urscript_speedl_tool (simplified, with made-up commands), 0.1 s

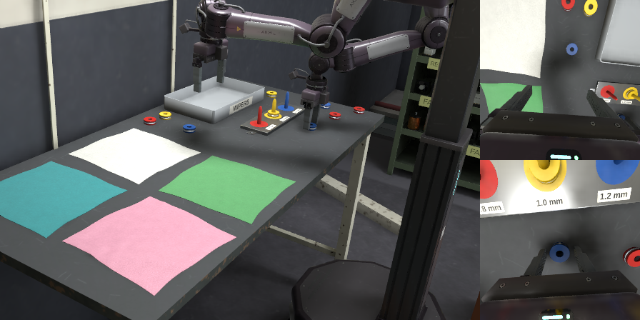R 285 652 1710, 0 100 0, 51 0 86, 56. L -52 486 1540, 0 100 0, 51 0 86, 110. Base. Camera 671, 3 43 90, 100 -8 0

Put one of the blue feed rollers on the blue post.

right: speedl(in_tool([0.002, 0.002, 0.015, 0.00, 0.00, 0.00]), a=5)
right: rq_move(126)
left: speedl(in_tool([0.000, 0.000, 0.000, 0.00, 0.00, 0.00]), a=5)
left: rq_move(0)
set_base([0.000, 0.000, 0.00])
